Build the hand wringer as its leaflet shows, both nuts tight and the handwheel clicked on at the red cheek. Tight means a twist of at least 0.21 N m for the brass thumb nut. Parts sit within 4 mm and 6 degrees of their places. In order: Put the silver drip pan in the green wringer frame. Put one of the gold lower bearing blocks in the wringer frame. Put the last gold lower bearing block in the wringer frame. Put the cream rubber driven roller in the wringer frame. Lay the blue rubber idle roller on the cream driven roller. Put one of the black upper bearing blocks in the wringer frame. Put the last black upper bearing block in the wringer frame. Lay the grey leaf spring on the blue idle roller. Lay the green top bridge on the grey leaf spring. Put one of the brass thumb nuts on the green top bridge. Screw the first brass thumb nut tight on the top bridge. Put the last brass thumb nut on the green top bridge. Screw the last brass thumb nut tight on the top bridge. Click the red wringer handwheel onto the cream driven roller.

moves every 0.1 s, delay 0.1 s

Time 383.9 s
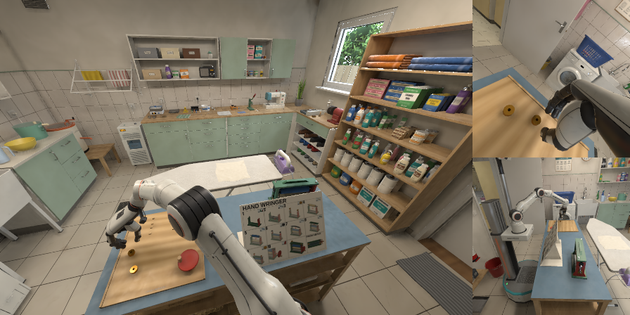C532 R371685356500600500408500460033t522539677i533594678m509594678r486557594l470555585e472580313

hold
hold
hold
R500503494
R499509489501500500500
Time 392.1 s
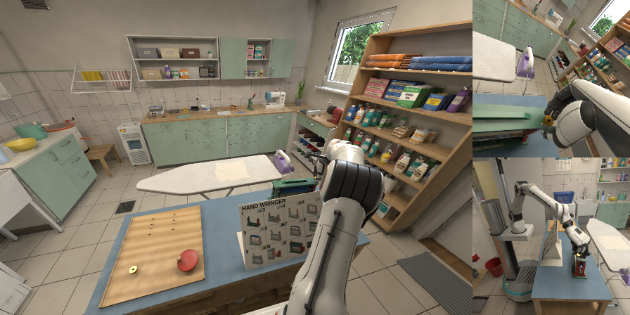C532 R616651434500600499538501592022t521544676i533588678m509587678r486561580l469560572e558561315

hold
R499499499
R498501499
R498502499
R499502499
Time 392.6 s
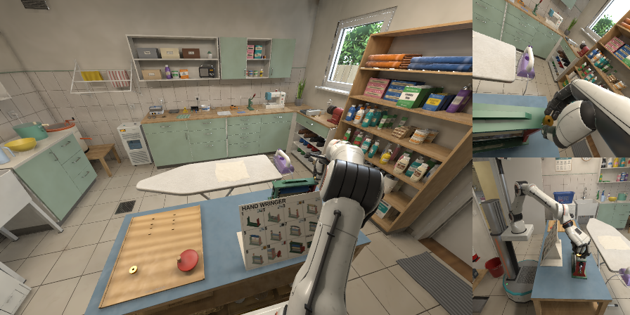C532 R616652434500600499538501592022t521544676i533588678m509587678r486561580l469560573e558561315

R499502499
R499502498
R499502498
R500501498
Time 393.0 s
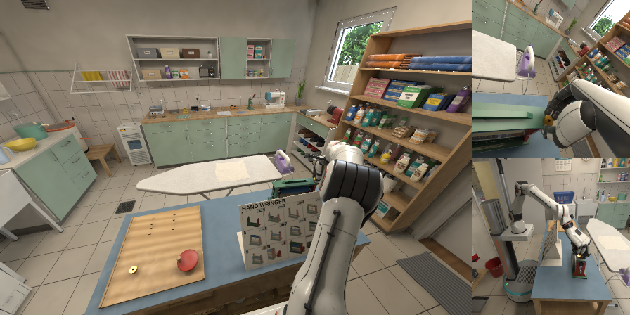C532 R616653434500600499538501592022t521544676i533588678m509587678r486561580l469560573e558561315

R500502499
R499502499
R499502499
R499501498
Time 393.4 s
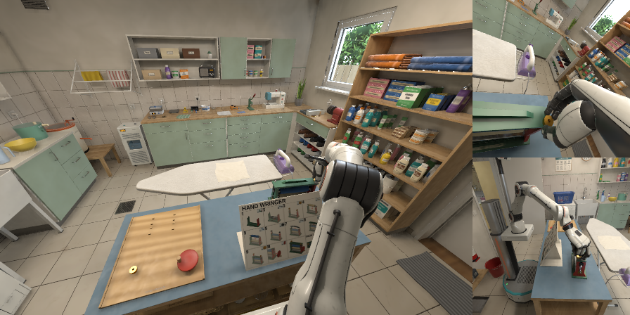C532 R616655434500600499538501592022t521544676i533588678m509587678r486561580l469560573e558562316

R499502498
hold
R499498499t502508498i499496499m500496499r500501499
Rt502509498l500500499
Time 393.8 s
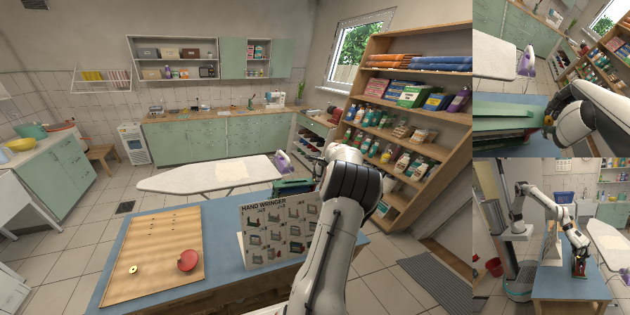C532 R616655434500600499538501592021t521544676i533588678m509587678r486561580l469560573e558562316

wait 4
Rt501509498i499495499
R498499498t500502499i501499499m499500499r500499502l500500501
Rt500495500i502504500m497504500r500499503l500499502
Rt499495500i503503500m499504500r500499504l501499503
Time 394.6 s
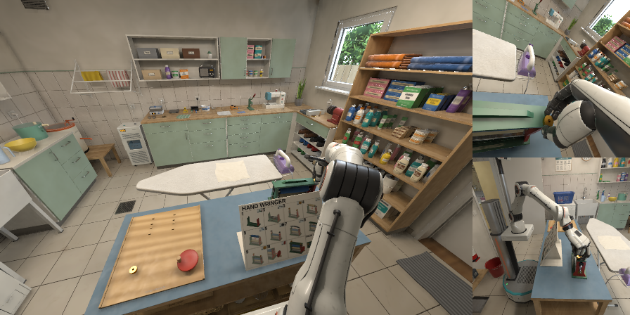C532 R616655434500600499538501592023t521544676i534588677m508588678r486561581l468560573e558562316

Rt496497500i505500500m502504500l501499503
Rt492500500i506496500m506504500r500500503
Rt491502500i506495500m508504500l500500502
Rt494503500i504495500m506502500r500500502
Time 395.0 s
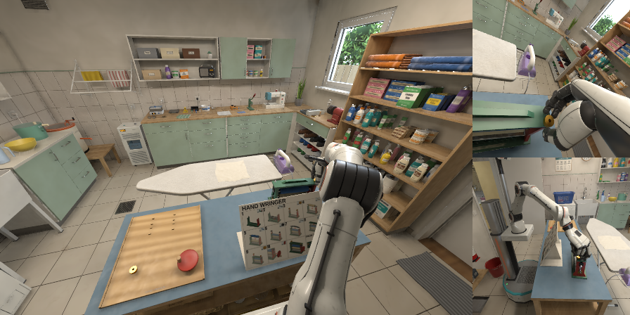C532 R616655434500600499538501592029t515541676i540588678m511593678r486560585l469558576e558562316

Rt499506500i500495500m504497500l501500502
Rt503510499i496494499m501493499r500499501
Rt504511499i495493499m500492499r500499501
Rt505508499i496497499m499493498
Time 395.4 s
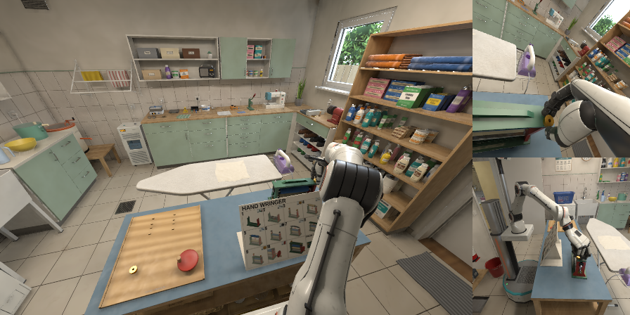C532 R616655434500600499538501592019t512546676i540581677m517592678r486560586l469558578e558562316

Rt506507498m497493498r500500501
Rt507507498i496499499m496493498
Rt509507498i495500499m494492498
Rt510508498i493500499m493491498l500500501
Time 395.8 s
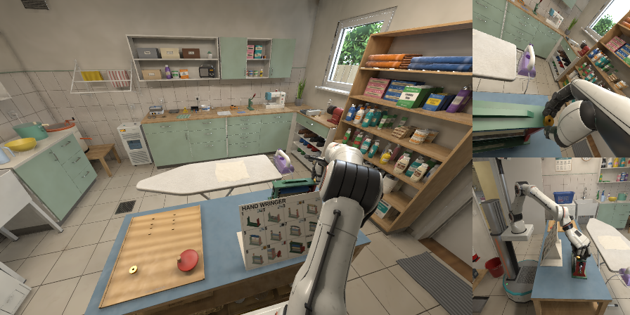C532 R616655434500600499538501592020t515546676i537583678m514590678r486559587l469558578e558562316

Rt510509498i493500499m493490499
Rt509510497i493499498m494490498
Rt508510497i494497498m496490498
Ri495496499m498491498r500500501
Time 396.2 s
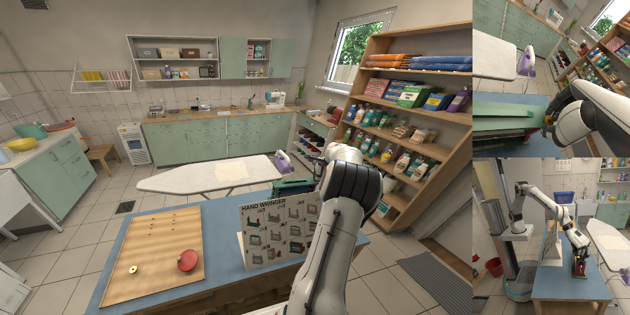C532 R616655434500600499538501592020t525545677i528590678m505585678r486560588l469558579e558562316

Rt504500500i497501500m497497500
Rt503496500i499504500m496500500
Rt502496500i501504499m496502499
R499499499t496495500i506501500m501505500
